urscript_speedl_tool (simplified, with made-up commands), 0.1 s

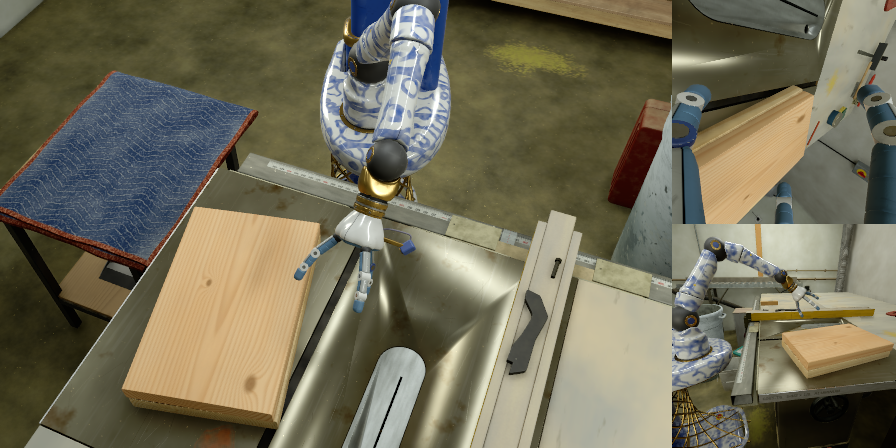R -10 1069 679, -34 68 -65, -57 -70 -44, 142, tips 0 -82 147, 71 41 147, -71 41 147. Camera 2110, -1 79 61, 100 2 0

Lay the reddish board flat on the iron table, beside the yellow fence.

speedl(in_tool([-0.056, 0.159, 0.167, -0.21, 0.09, 0.50]), a=5)
rq_move(0)
set_thumb([0.000, 0.000, 0.000])
set_index([0.000, 0.000, 0.000])
set_middle([0.000, 0.000, 0.000])
